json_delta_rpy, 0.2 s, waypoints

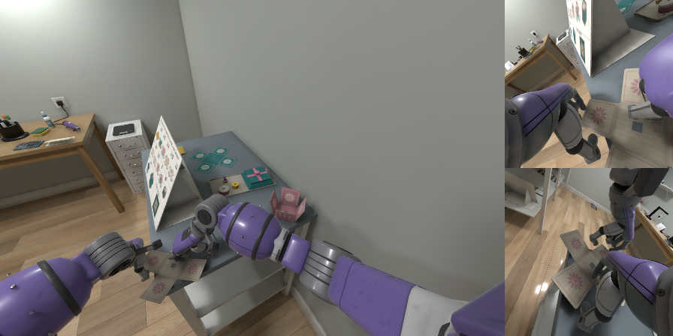R 490 45 4, -2 -11 -99, 24 96 -11, 33, tips 15 14 109, 15 80 110, 6 44 75, -10 40 66. L 520 186 3, -12 -3 -99, -96 -24 12, 34, tips 16 -14 110, 15 -81 110, 6 -43 74, -10 -41 66. Base. Camera 157 -30 576, 76 -27 -60, -34 -94 0

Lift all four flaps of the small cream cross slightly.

{"right": {"position": {"x": -1.2, "y": -0.7, "z": -5.0}, "rotation": {"roll": -0.8, "pitch": 0.3, "yaw": 0.0}, "grip": 0.39, "thumb": {"thumb_x": 0.7, "thumb_y": -0.3, "thumb_z": 0.0}, "index": {"index_x": -1.0, "index_y": 9.0, "index_z": 3.0}, "middle": {"middle_x": 0.0, "middle_y": -0.1, "middle_z": 0.3}, "ring": {"ring_x": 0.2, "ring_y": 0.0, "ring_z": 0.4}}, "left": {"position": {"x": -0.7, "y": -1.9, "z": 4.0}, "rotation": {"roll": -0.1, "pitch": 0.2, "yaw": -0.2}, "grip": 0.34, "thumb": {"thumb_x": 0.1, "thumb_y": 0.0, "thumb_z": 0.1}, "index": {"index_x": 0.1, "index_y": 1.3, "index_z": 0.1}, "middle": {"middle_x": 0.4, "middle_y": 0.7, "middle_z": -0.4}, "ring": {"ring_x": 0.0, "ring_y": -0.1, "ring_z": 0.0}}, "base": {"forward": 0.2, "left": 0.2, "turn_left": 0.0}}
